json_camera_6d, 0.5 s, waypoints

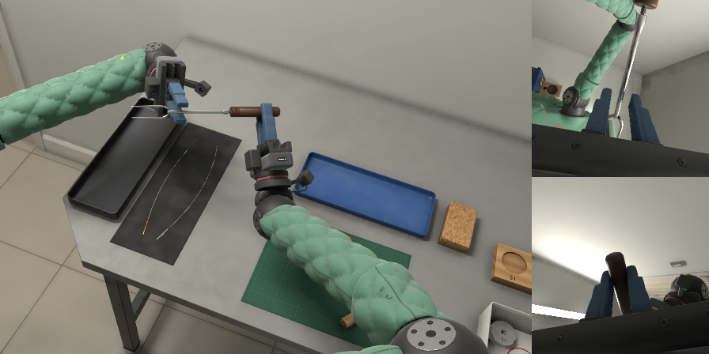R -4 -126 1090, -12 -98 15, -37 18 91, 18. L -156 -121 1028, 34 56 -75, 18 -83 -53, 24. Camera 1018, 9 -62 -78
{"right": {"position": [-0.004, -0.126, 1.090], "rotation": [0.921, -0.051, 0.387, -0.372, 0.184, 0.910], "gripper": 0.018}, "left": {"position": [-0.156, -0.121, 1.028], "rotation": [0.922, -0.049, 0.385, 0.179, -0.826, -0.535], "gripper": 0.024}}

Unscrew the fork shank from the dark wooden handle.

{"right": {"position": [-0.004, -0.125, 1.088], "rotation": [0.921, -0.048, 0.386, -0.371, 0.188, 0.909], "gripper": 0.000}, "left": {"position": [-0.155, -0.122, 1.023], "rotation": [0.920, -0.049, 0.390, 0.391, 0.017, -0.920], "gripper": 0.024}}
